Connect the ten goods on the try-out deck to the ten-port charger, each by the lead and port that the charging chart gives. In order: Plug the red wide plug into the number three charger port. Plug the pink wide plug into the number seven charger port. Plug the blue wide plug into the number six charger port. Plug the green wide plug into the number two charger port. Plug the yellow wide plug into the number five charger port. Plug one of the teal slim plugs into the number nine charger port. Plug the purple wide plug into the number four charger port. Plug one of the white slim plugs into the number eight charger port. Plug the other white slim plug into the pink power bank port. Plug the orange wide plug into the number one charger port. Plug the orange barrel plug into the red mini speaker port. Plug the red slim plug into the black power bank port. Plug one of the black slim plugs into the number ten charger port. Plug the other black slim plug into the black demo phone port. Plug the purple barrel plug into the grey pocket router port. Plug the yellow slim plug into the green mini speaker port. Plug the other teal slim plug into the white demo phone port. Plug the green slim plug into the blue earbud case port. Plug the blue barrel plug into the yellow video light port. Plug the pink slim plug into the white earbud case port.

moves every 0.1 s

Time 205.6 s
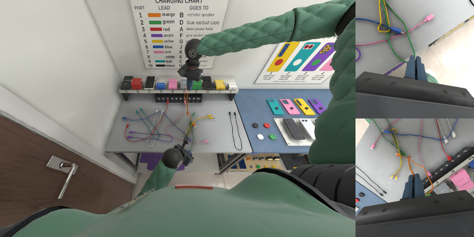C555 R515624391496600492413500549002e630527358 L516679316541581542571501429002e425681198 E491554

R500485496
R500472494
R500464493e505487494
R500463492e506485493
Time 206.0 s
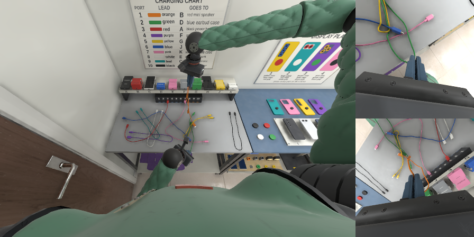C555 R515615389496600492413500549002e632523355 L516679316541581542571501429002e425681197 E491554

R501463492e505485493
R500463493e505486493
R500464493e503487494
R500465493e504488494
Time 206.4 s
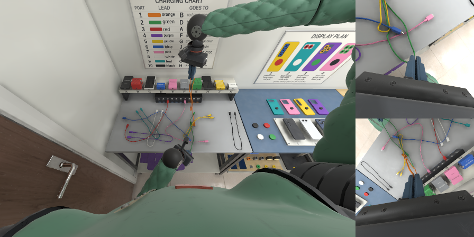C555 R516600386496600492413500549002e634516352 L516679316541581542571501429002e425681198 E491554

R500466493e504488494
R500471494e503491495
R500482496
hold
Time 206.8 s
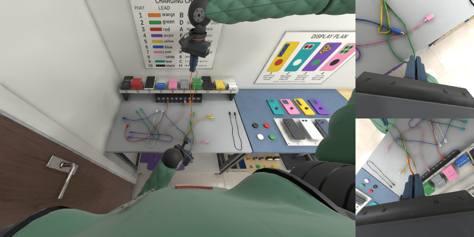C555 R517589385496600492413500549002e636512350 L516679316541581542571501429002e425681198 E491554

hold
hold
hold
hold
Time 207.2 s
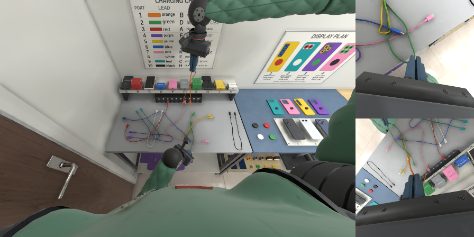C555 R517589385496600492413500549002e636512349 L516679316541581542571501429002e425681198 E491554

hold
R499498498
hold
hold
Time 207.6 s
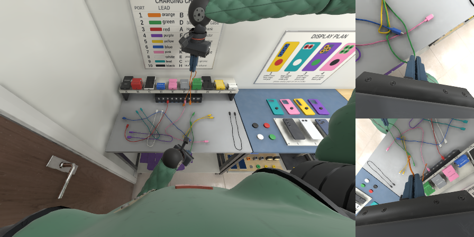C555 R517589384496600492413500549002e636512349 L516679316541581542571501429002e425681198 E491554

hold
hold
hold
hold
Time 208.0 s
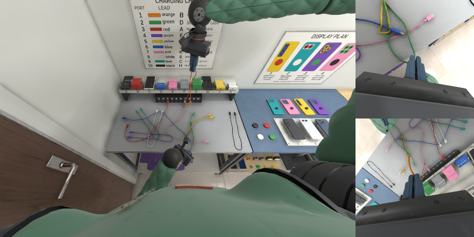C555 R517589384496600492413500549002e636512349 L516679316541581542571501429002e425681198 E491554

hold
hold
hold
hold
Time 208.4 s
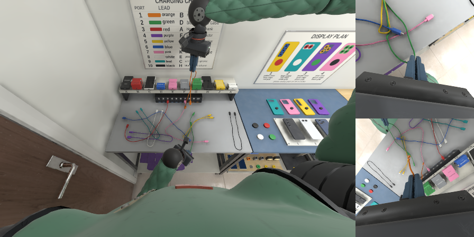C555 R517589384496600492413500549002e636512349 L516679316541581542571501429002e425681198 E491554

hold
hold
hold
hold
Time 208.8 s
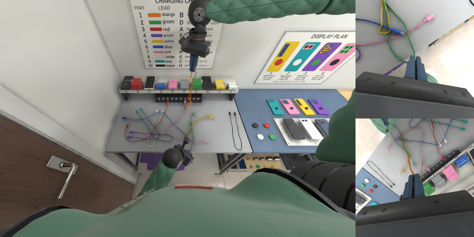C555 R517589384496600492413500549002e636512349 L516679316541581542571501429002e425681198 E491554

hold
hold
hold
hold
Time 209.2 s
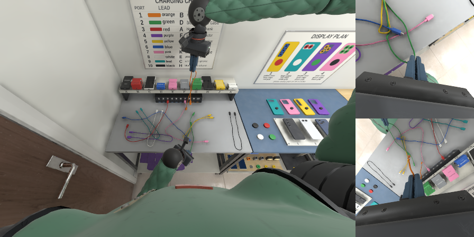C555 R517589384496600492413500549002e636512349 L516679316541581542571501429002e425681198 E491554

hold
hold
hold
hold
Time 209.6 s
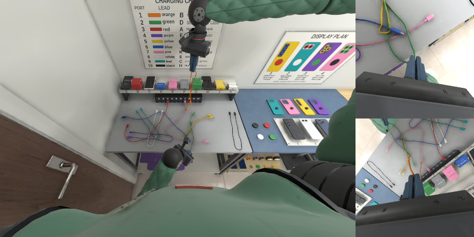C555 R517589384496600492413500549002e636512349 L516679316541581542571501429002e425681198 E491554

hold
hold
hold
hold
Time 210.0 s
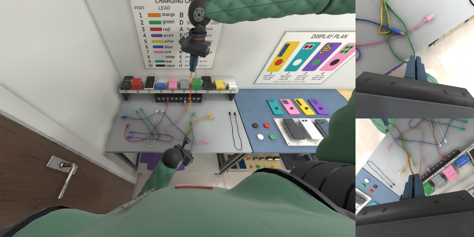C555 R517589384496600492413500549002e636512349 L516679316541581542571501429002e425681198 E491554

hold
hold
hold
hold
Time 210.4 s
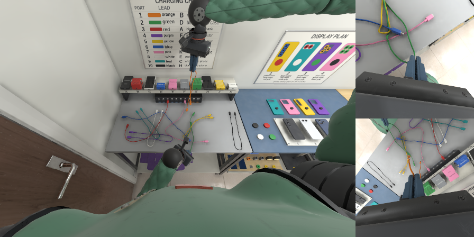C555 R517589384496600492413500549002e636512349 L516679316541581542571501429002e425681198 E491554

hold
hold
hold
hold
hold
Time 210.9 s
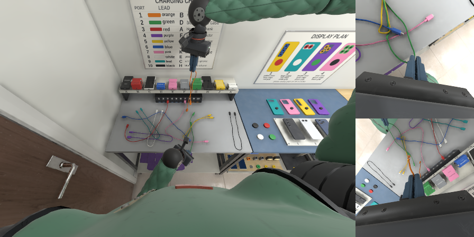C555 R517589384496600492413500549002e636512349 L516679316541581542571501429002e425681198 E491554

R500497499
R505491500500502500500
R513484502500506500500
R520486503500515501500
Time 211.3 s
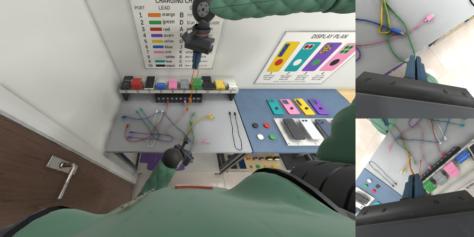C555 R521585385495600493416500555002e639512347 L516679316541581542571500429002e425681198 E491554

R524491503499523501500e519501484
R525496503499530501500e520502483
R526498504499534501500e522504481
R531502506499535501500e526509478
